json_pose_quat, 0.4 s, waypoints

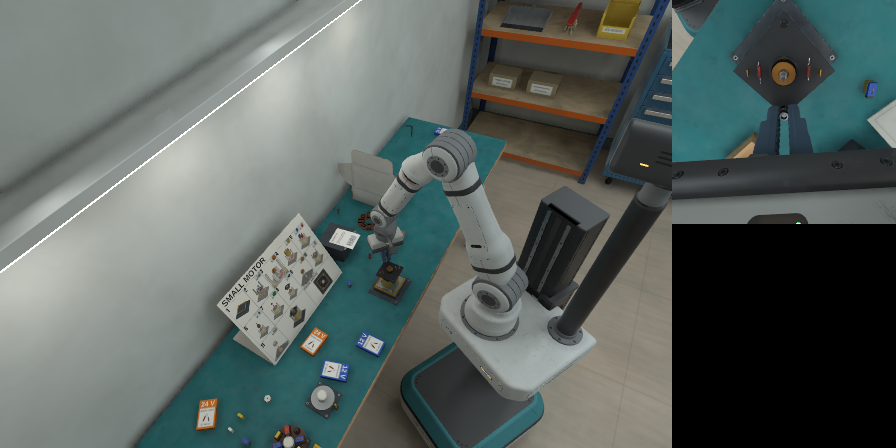R 177 -367 126, 0 1 -100, 98 -22 0, 8. Base. Camera 652 353 1273, -26 -62 -74, -86 50 -11
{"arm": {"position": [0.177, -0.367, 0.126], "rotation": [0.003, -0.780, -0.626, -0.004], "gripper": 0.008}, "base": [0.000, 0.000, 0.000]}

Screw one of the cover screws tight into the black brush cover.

{"arm": {"position": [0.177, -0.367, 0.122], "rotation": [0.002, -0.780, -0.626, -0.003], "gripper": 0.000}}
